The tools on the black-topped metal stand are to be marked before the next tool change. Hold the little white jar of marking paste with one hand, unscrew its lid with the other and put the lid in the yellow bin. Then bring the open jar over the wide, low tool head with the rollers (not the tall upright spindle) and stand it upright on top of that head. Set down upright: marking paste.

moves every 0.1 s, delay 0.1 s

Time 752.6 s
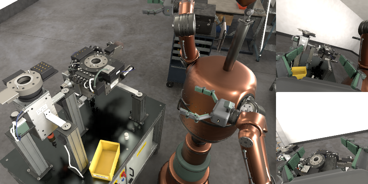C545 R510636583403507523522493597138e555619484 L554667407418507557556490582138e635737334

hold
R499505499500500499500 L497501504
R497512496499500498500 L491504510
R492525491499500496500 L482509520499501499500
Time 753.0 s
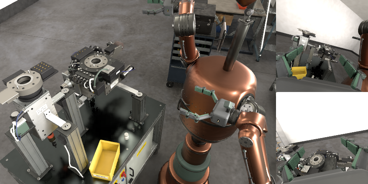C545 R510636583403507523522493597138e555619484 L554667407418507557556490582138e635737334

R487537486498500494500 L472515531498501499500
R482549481497499492500 L464520540497501498500
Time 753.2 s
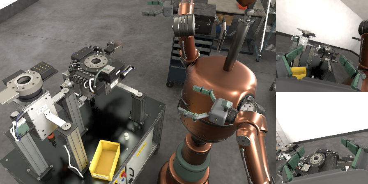C545 R510638582403508523522493597138e554620483 L553667409418507557556490582138e633736334

R480556477495498490500 L459525545497501498500
R479560475494497488500 L458529547497501498500e457495508
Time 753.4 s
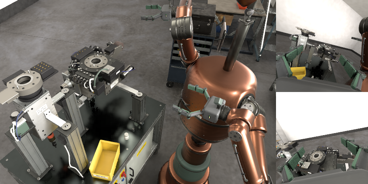C545 R507644580403511523522493597138e551623481 L548670414419508558557490582138e629734334

R480561473494496486500 L459534547497502498500
R481561472494496485500 L461538546497502498500
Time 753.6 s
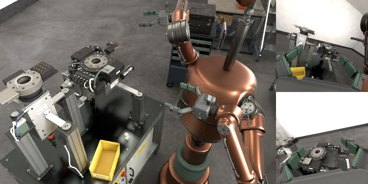C545 R503656575404519521521495598138e547626478 L539675423419511558557491581138e622732335

R482561471494495484500 L463543544497502498500
R483561470493495483500 L465547541497501498500
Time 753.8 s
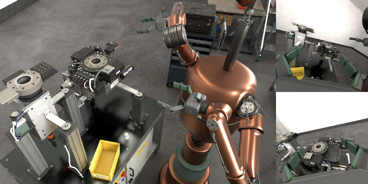C545 R500667570406528518518497598138e543631475 L532681431420513559558492581138e615734337

R485561470493495482497 L468551539497501498495
R487562470493496481500 L471555535497501498500
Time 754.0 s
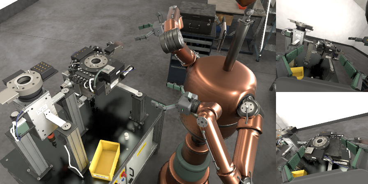C545 R497674566407534516516498599138e539635472 L528687436421514559559492580138e609736341

R488562469493496481487 L474558532497501498488
R489562469493496480500 L477561528497502498500
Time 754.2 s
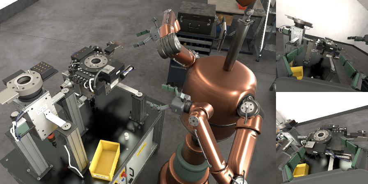C545 R494687560412547511513501599135e536641469 L521698444421517560559493580134e605741344

R490562469494495479483 L480564525497502498491
R492562469495495478500 L483567522497502497500
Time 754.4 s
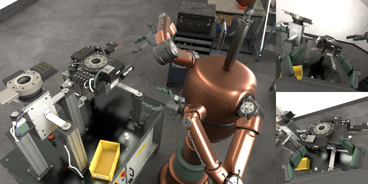C545 R492698555418556507511504599125e533648465 L517707449422518560560494580126e603746348

R494563469495496478484 L485569519497501497489
R495562469496497478500 L488569516497501497500e515530514
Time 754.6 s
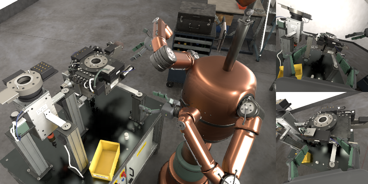C545 R490708550425566503509505599115e530655462 L513718453423520561561495579118e604752351

R495562469496497478483 L490570514497501498490e517527512
R495562469497497478500 L492570512497502498500
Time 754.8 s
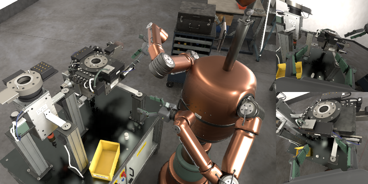C545 R489719544434575500508507599104e529663458 L511730456424522561561495579112e606758354

R496563469498498479485 L492571512497502498489
R496563469499498480500 L493570512497502498500
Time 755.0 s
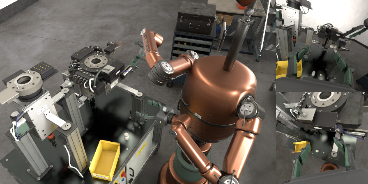C545 R489729539444583498507508599094e529671454 L509742458425524561562496578105e609762356

R496562469500499481483e513546481 L493571512497501498489
R496561469500499482500 L493570512497501498500
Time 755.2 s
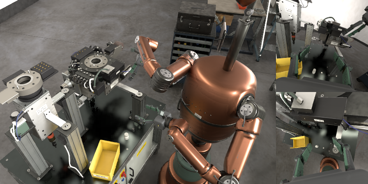C545 R488737535452588497507507599087e530680450 L508750460425525562563496578098e611766358

R496561469500499483485 L493570512497501498489e504512510
R496562469501499484500 L492570511497502497500e500509509
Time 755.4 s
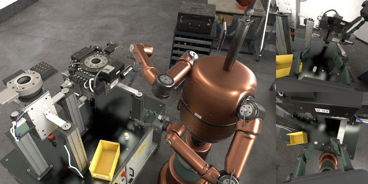C545 R487750529465594497508506600074e533688447 L507765462426528562563497577090e614769360

R496562469501499486485 L491570511497502497489e496507509
R496561468501500487500e517535490 L491570512497502497500e492506511
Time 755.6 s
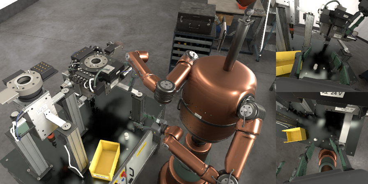C545 R486760524474597497508505600064e535695445 L505777464427530562564498577083e614771362

R498561468501500489490e515522492 L491570512497501498493e488504511
R498561468501501490500e514518494 L491569512496501498500e483501512
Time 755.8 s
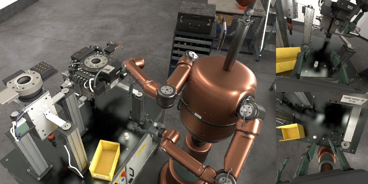C545 R486771518482598498508504600055e538701443 L503789466428532562565497576076e613772364

R498561468501500491500 L491569513496501498500e477498512
R497561468501501492500e510518497 L490569513496501498500e470494514
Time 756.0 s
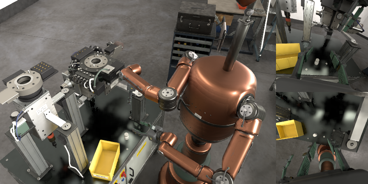C545 R485781513488599498508503600050e540704442 L502800468429533562565498576072e610772365

R497561468501501494500e507516498 L489569513497501497500e462490516
R497560467501501495500e506515499 L488569513497502497500
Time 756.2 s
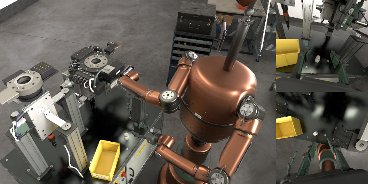C545 R485792508494600499509501600050e542708442 L500812471430535562566499575072e605771367

R498560467500500496500e505519500 L488569514497502497500
R498558469500500497500e503519501 L487566513497501498500
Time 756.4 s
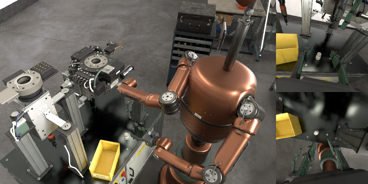C545 R484802502497600500510500600050e543711442 L498823473431537562566499575072e598769370

R497554471e501518502 L487561513497501498500e459493542
R497544476e500514502 L489550511e468496540
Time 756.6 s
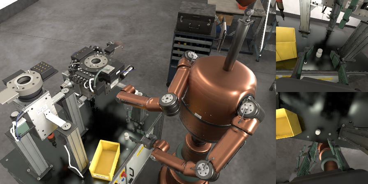C545 R484812497500600500510500600050e543714442 L496835475432539562567499574072e590766376

R497531482e500510502 L491535508e477497533
R498520489 L494522504e489501521
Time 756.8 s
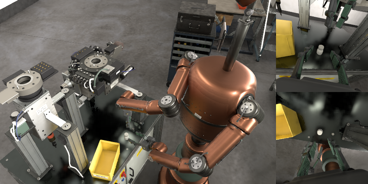C545 R483820492500600500510500600050e543717442 L494844477433540562568500573072e583765383

R499510494 L497512502e495502512
R500505497 L499506501e498502506
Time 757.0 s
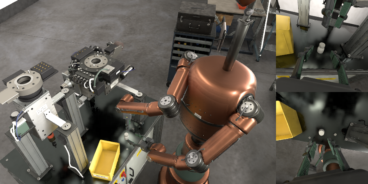C545 R483824490500600500510500600050e543718443 L493849478433540562568500573072e581765387

R500502499500499500500 Le499501502
hold
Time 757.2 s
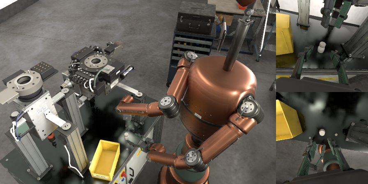C545 R483826489500600500510500600050e544719443 L492850478433540562568500574072e580766389

hold
hold
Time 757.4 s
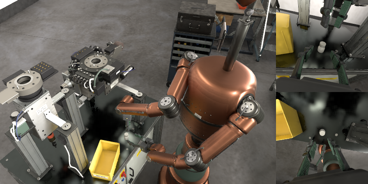C545 R483826489500600500509500600050e543719443 L492851479433541562568500574072e580766389

L500500501
L496505504
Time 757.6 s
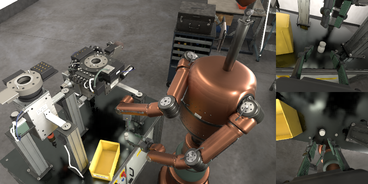C545 R483826489500600500509500600050e543719443 L492851479433541562568500574072e580766389

L491511509
L483519517
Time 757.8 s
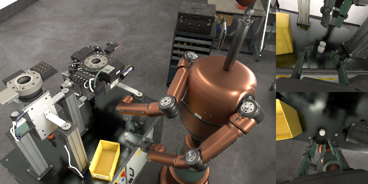C545 R483826489500600500509500600050e543719443 L492851479433541562568500574072e580766389

L477524523500500500489
L475524524
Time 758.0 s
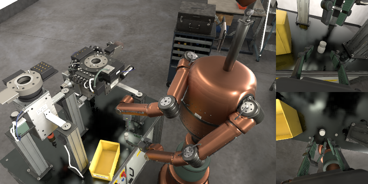C545 R483826489500600500509500600050e543719443 L489855482433540562568499573072e577766395

L476520522499499500484
L481515517
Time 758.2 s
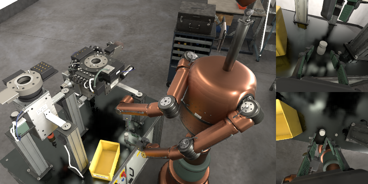C545 R483826489500600500509500600050e544719443 L484859486433540563568499573065e574766406

L486511513499499500500
L491506507
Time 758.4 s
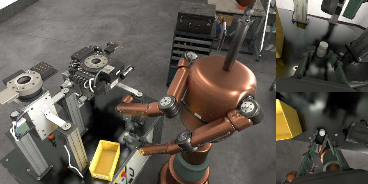C545 R483826489500600500509500600050e544719443 L481861489433540562568500573056e573767417

hold
hold
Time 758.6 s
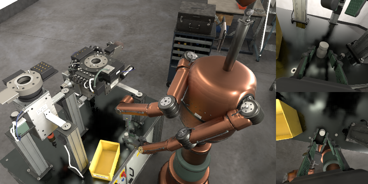C545 R483826489500600500509500600050e544719443 L480862490433540562568500573056e573767424

L500501500499499500477
hold
